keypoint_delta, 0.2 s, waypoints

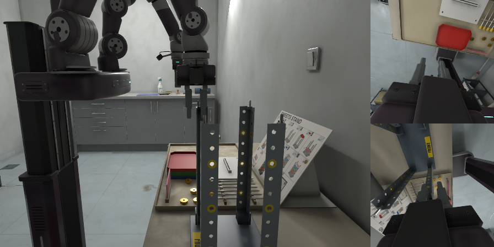R 27 104 640, 1 100 0, -100 1 1, 26. L -36 57 1231, -1 100 0, 0 0 -100, 34. Base. Camera 444, 0 20 98, 100 1 0

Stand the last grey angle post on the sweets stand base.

R500500500509500500491500500 L499500500 B500500500
